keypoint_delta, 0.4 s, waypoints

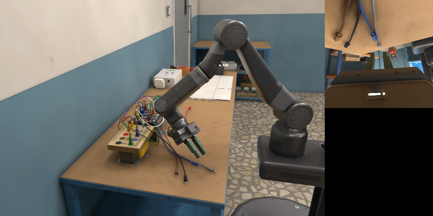R 131 569 916, 54 64 -54, 71 0 71, 23. Base. Camera 628, -1 38 93, 100 3 0

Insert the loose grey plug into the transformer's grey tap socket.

R530537476495499497497499496 B500500500
